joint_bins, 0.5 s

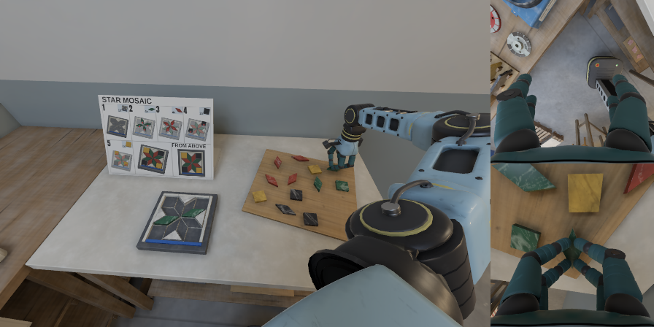R joints 53 96 -78 68 103 -68 0, 306 -678 903, 0 0 -100, 87 -50 0, 3, tips 19 -9 129, 19 10 129, -19 9 130, -19 -9 130. L joints 24 112 -10 110 -66 98 -75, 353 439 1159, 0 0 -100, 0 -100 0, 112, tips 19 66 131, 19 -66 131, -19 -66 131, -19 66 131. Torso joints 738. Base. Head -40 44. Camera 115 -54 1442, 55 -46 -70, -64 -77 0

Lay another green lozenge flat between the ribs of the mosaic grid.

129 146 143 211 107 122 139 0 128 128 128 128 128 128 128 128 128 128 128 128 127 128 129 128 128 128 128 255 128 128 128 128 128 128 128 128 128 128 128 128 128 128 128 128 128 128
